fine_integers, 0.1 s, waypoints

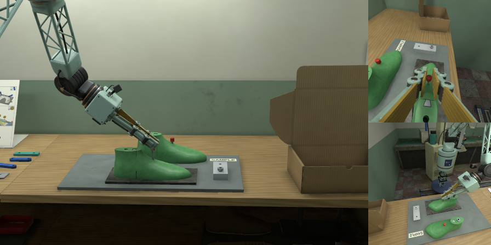R 847 -331 142, 1 -77 -64, -100 -1 -1, 14. Base. Camera -767 -541 662, 96 6 -27, 6 -100 -1
84745,-33083,14152,17074,-16990,8082,1398,0,0,0

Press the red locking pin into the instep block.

84745,-33083,12152,17047,-17093,7975,0,-1,-26,1
